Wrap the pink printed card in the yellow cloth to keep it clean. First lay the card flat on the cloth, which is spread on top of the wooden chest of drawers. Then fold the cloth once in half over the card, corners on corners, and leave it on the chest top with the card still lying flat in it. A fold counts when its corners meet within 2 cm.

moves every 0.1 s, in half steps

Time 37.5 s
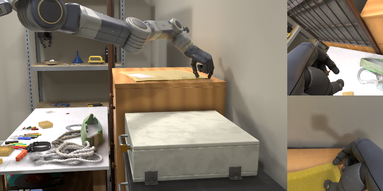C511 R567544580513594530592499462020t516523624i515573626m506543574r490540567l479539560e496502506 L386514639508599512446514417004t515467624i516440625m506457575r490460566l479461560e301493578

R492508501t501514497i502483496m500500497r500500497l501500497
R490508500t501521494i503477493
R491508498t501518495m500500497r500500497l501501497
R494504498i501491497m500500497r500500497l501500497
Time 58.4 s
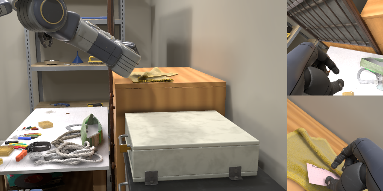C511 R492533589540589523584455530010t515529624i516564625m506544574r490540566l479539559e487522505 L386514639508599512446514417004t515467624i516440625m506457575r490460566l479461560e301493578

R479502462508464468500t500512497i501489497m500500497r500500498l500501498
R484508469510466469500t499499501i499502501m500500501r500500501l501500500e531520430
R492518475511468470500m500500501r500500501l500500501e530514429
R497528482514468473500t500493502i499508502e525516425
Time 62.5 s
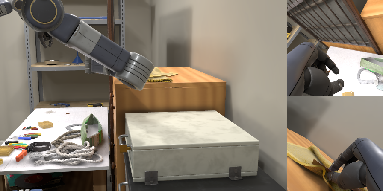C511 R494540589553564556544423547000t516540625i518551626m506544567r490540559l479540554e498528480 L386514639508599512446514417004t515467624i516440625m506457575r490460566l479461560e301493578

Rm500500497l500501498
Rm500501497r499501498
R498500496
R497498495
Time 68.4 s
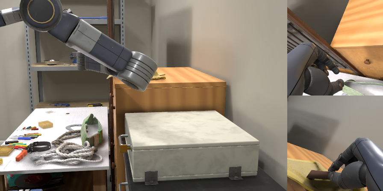C511 R478533584532560573537421549000t513541624i519549625m506545563r490543556l478542551e500527472 L431518632511599508431513429004t515467624i516440625m506457575r490460566l479461560e329490596

R514502486506486505500 L602508483500514500500e588498525
R514502486506486505500 L602506483500512497500e590496520
R513502485506486505500 L602506483500512497500
R511502486505486504500 L602506483501514498500
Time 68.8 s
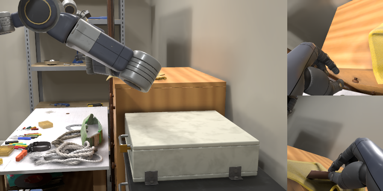C511 R480533582521558579535420549000t513541624i519549625m506545563r490543556l478542551e502526462 L454520629512599506424513436004t515467624i516440625m506457575r490460566l479461560e348489601

R511502486506486502500e504488464 L600508482500514500500
R510502488505488504500t505515495 L600508482498514499500
R508502491503492503500 L601506484500512497500e597494489
R504502493502494501500 L601508484500512497500
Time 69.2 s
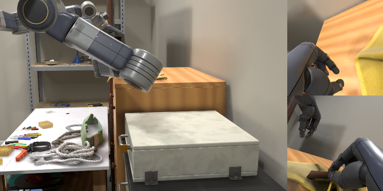C511 R482534580514556582533419549000t514541625i519549625m506545563r490543556l478542551e503525455 L474522626512599504419512443004t515467624i516440625m506457575r490460566l479461560e369489600

L599506483500514500500
Rt503514494 L595508482500512500500
L583512478500510497500
L567518472500510497500
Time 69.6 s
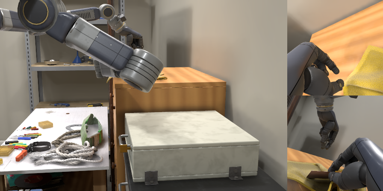C511 R482534579513556582532419550000t513541624i519549625m506545563r490543556l478542551e503524454 L497525621512599502413512452004t515467624i516440625m506457575r490460566l479461560e390489593

L552520468501510498500e552504468
L541522466501508498500e543504473
L535524464498508499500e537508474
L531526466498506499500
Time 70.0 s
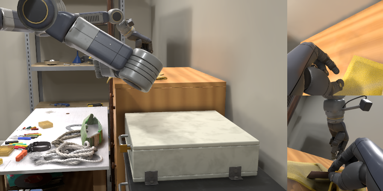C511 R482534579513556582532419550000t513541624i519549625m506545563r490543556l478542551e502524454 L507530614513599500410512458004t515467624i516440625m506457575r490460566l479461560e400490586

L523516475501504498500
R498498499 L511510483500504500500
L503502490
L498500496
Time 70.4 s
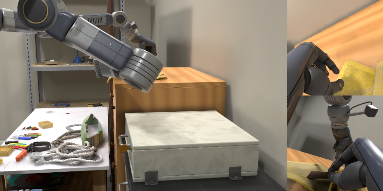C511 R482534579513556582532419550000t513541624i519549625m506545563r490543556l478542551e502524454 L511532610513599500409512460004t515467624i516440625m506457575r490460566l479461560e403492583

hold
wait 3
R497498500 L494498501
R496496502 L493496499
hold
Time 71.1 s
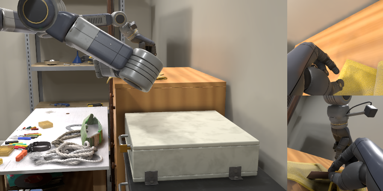C511 R482534580513556582532419550000t513541624i519549625m506545563r490543556l478542551e502524454 L510532611513599500409512460004t515467624i516440625m506457575r490460566l479461560e403492584

L496498499
hold
hold
hold
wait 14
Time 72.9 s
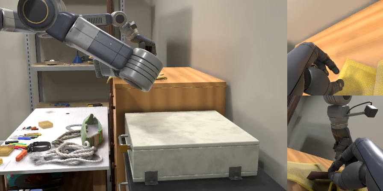C511 R482534580513556582532419550000t513541624i519549625m506545563r490543556l478542551e502524454 L510532611513599500409512460004t515467624i516440625m506457575r490460566l479461560e403492584

hold
hold
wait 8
L483500504499490494500
L467502512498480490500
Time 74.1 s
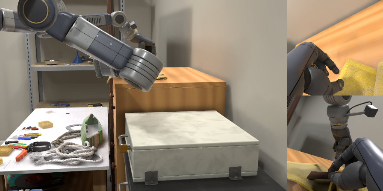C511 R482534580513556582532419550000t513541624i519549625m506545563r490543556l478542551e502524454 L509532611514599500411513457004t515467624i516440625m506457575r490460566l479461560e401492585

L451504522496468486500
L440504526494460482500
L437506526494460482500e431512534
L444510521496464483500e444512524
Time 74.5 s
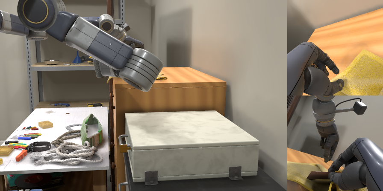C511 R482534580513556582532419550000t513541624i519549625m506545563r490543556l478542551e502524454 L500533616525597502425520437004t515467624i516440625m506457575r490460566l479461560e386495594

L463518514497474487500e467518512
L482524506498486493500e485518503
L493526502e498514499
L497518500
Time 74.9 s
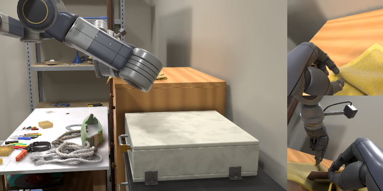C511 R482534580513556582532419550000t513541624i519549625m506545563r490543556l478542551e502524454 L493538619532595505438525426004t515467624i516440625m506457575r490460566l479461560e381498596

L497510497
hold
hold
hold
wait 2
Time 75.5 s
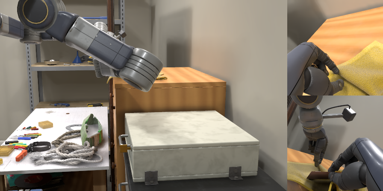C511 R482534580513556582532419550000t513541624i519549625m506545563r490543556l478542551e502524454 L493540619531595505438524426004t515467624i516440625m506457575r490460566l479461560e381499596

L498502499
L498508499
L498510499
L498510499
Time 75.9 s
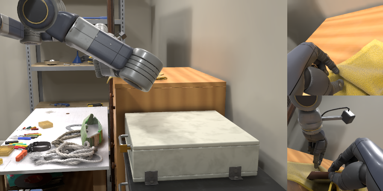C511 R482534580513556582532419550000t513541624i519549625m506545563r490543556l478542551e502524454 L493541619531595505438524426004t515467624i516440625m506457575r490460566l479461560e381500595

L497510497
L497510497
L496510499t500498500i500501500m500500499r500500499l500500499
L497514500m500500497r500500498l500500498
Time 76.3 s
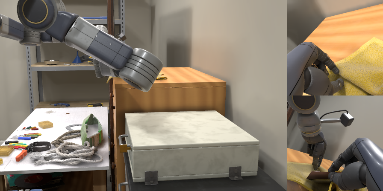C511 R482534579513556582532419550000t513541624i519549625m506545563r490543556l478542551e502524454 L493543619532595505438525426002t516465624i516440625m506457574r490460565l479461559e381501595

L497516500
L497498500i500502499m500500497r500499498l500499498
Li500502500
Lt499501500
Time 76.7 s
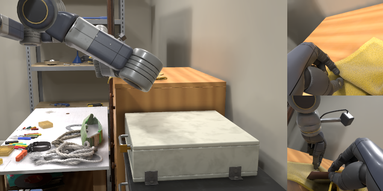C511 R482534580513556582532420550000t513541624i519549625m506545563r490543556l478542551e502524454 L493543619531595505438524426000t516464624i516442625m506456571r490459563l479460557e381501595

hold
Lt500499500
L498500499
L498500499
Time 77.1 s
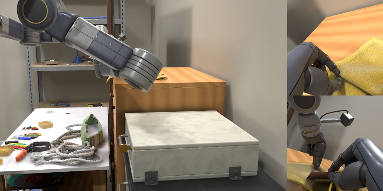C511 R482534580513556582532419550000t513541624i519549625m506545563r490543556l478542551e502524454 L493543619531595505438524426000t516463624i516442625m506457571r490459563l479460557e381501595

Lt500501500
L498502499
L500504500m500500501l500501501
L500506503r500500501
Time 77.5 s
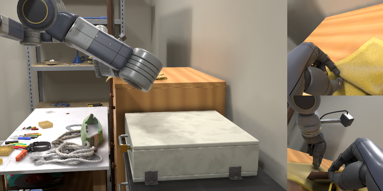C511 R482534580513556582532419550000t513541624i519549625m506545563r490543556l478542551e502524454 L493543619532595505438524426000t516464623i516443625m506457571r490459563l479460557e381502595

L503506505i500499500
L507504511m500500501
L509502515t499501501
L509502518l500500501
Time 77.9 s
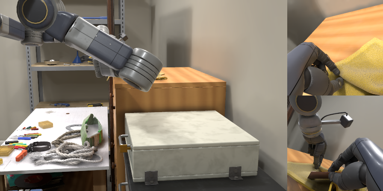C511 R482534580513556582532419550000t513541624i519549625m506545563r490543556l478542551e502524454 L495543622531595505438524426000t516464624i516443625m506457572r491459564l479461558e383501594

L509502518
L507502516r500500501
L509502515
L507502516
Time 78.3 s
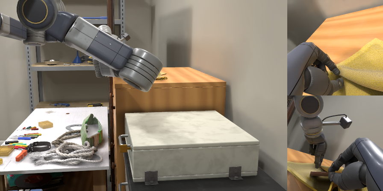C511 R482534580513556582532419550000t513541624i519549625m506545563r490543556l478542551e502524454 L497543625531595504438524426001t516465624i516443625m506457572r491459565l478461559e385501593

L509502518m500500501
L509500518
L507500516
L505502512
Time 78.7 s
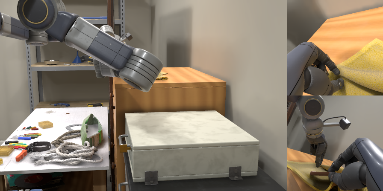C511 R482534580513556582532419550000t513541624i519549625m506545563r490543556l478542551e502524454 L500543628531595504438524426001t516466625i516442625m506457573r491459565l478461559e388501592

L504502508
L501502506
hold
hold
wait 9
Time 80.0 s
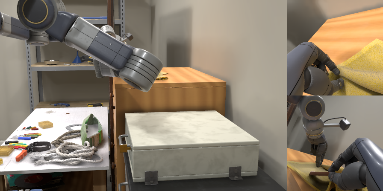C511 R482534580513556582532419550000t513541624i519549625m506545563r490543556l478542551e502524454 L500543629531595505438524426001t516466625i516442625m506457573r491459565l478461559e390500591

R497498495 L499502504
R496496492 L501502506
R496494489 L502502507
R496494486 L504502508
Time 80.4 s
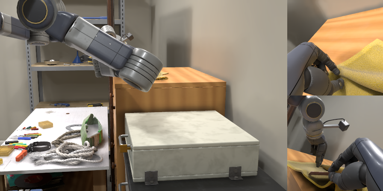C511 R482533578513556582532419550000t513541624i519549625m506545563r490543556l478542551e502524453 L501543630531595504438524426002t516466625i516442625m506457573r491459565l478461559e390500591

R496494483 L502502510
R496494483 L502502510
R496494486 L502502510
R494494485 L502502510
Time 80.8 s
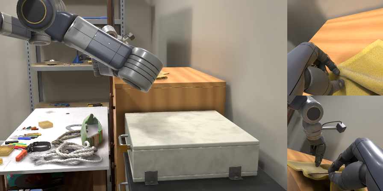C511 R481532575513556582532419549000t513541624i519549625m506545563r490543556l478542551e502524450 L502543631531595504438524426002t516467625i516442625m506457573r491459565l478461559e392500590

R494494485 L504502511
R494494485 L504502511
R494494485 L502502510
R494494485 L502502510
